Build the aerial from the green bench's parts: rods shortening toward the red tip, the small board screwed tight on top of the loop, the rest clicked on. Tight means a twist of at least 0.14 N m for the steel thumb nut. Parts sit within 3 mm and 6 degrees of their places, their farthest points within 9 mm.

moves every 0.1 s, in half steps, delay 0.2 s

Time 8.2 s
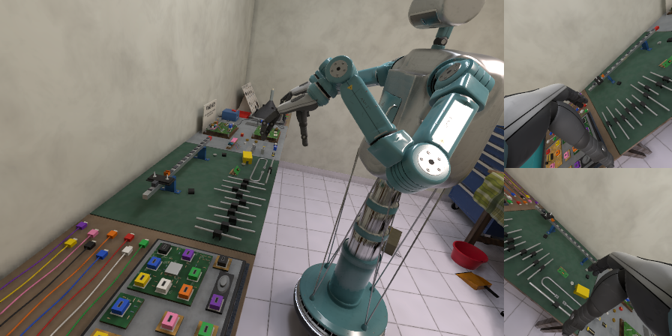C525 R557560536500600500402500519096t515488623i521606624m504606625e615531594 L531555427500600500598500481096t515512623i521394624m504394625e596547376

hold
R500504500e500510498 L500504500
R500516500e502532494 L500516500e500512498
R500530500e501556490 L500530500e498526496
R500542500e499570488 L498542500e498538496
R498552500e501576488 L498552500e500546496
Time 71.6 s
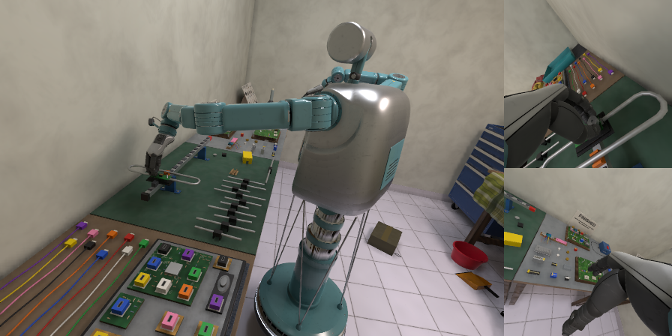C525 R594569618500600500426500567096t515488623i521606624m504606625e682521583 L426615465496600499521502598013t517468624i524439625m506443625e477550434

L500504500502540499500
L500502500502540499500
L500502500500538500500
L500502500500536500500
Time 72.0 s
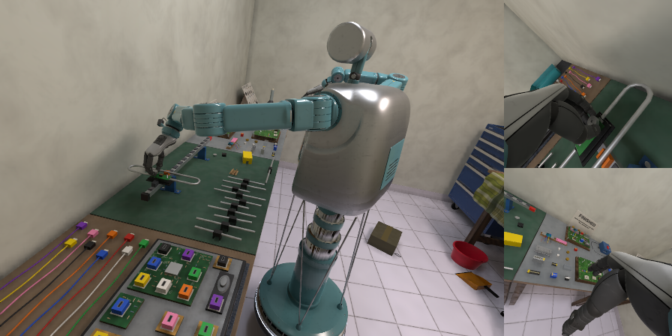C525 R594569618500600500426500567096t515488623i521606624m504606625e682521583 L426615465496600500547502588013t517468624i524439625m507442625e477549427

L500504500500530500500t499490497i499506498m500504498
L498504501500518500500t500497499i500502499m500501499
L498502501500508500500t500501500i500499500m500499500
Lt500501500i500499500m500499500
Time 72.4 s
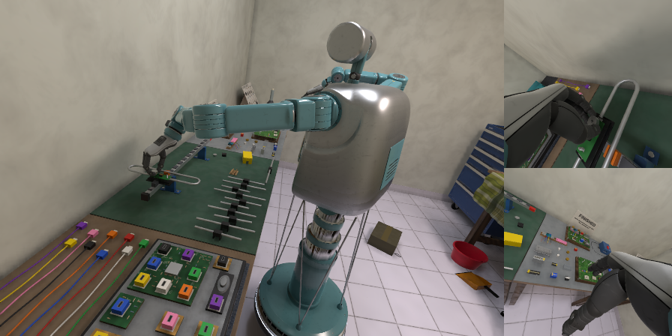C525 R594569618500600500426500567096t515488623i521606624m504606625e682521583 L426615465496600501564502577013t517468624i524439625m507442625e478548422

Lt500502500i500498500m500498500
L500502500t500502500i500498500m500497500
Lt500506500i500494500m500492500
Lt499506500i500494500m500488500
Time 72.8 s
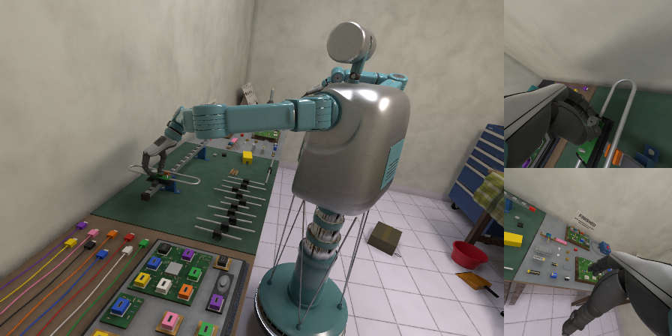C525 R594569618500600500426500567096t515488623i521606624m504606625e682521583 L426615465496600501567502574018t517471624i524436625m506439625e479548421

L500500500m500491500
Li500497500m500496500
L500500500500498500500m500500501
L503500500502486499500
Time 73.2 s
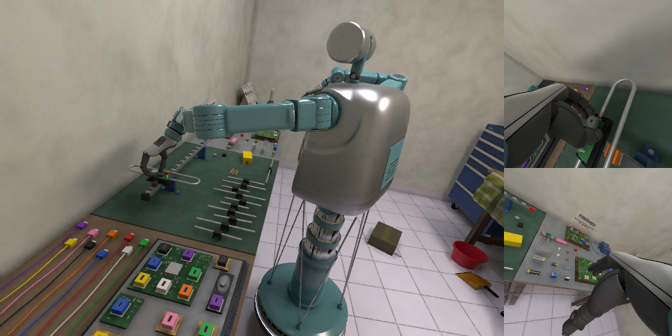C525 R594569618500600500426500567096t515488623i521606624m504606625e682521583 L426615465496600501567502574032t516476624i524430625m507429625e479548421

L506500498500474497500
L508500497500464497500
L508500497499462498500e493500532
L509500499500460497500
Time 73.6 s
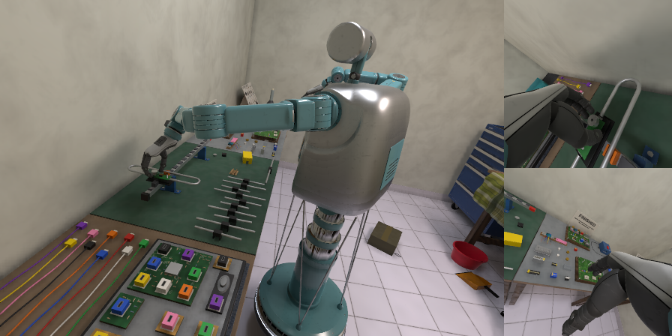C525 R594569618500600500426500567096t515488623i521606624m504606625e682521583 L427615464497600501554501584033t516477624i524429625m507429626e478549424

L509498499500460497500
L508500497500464497500
L506500498499470498500
L504500499500482500500
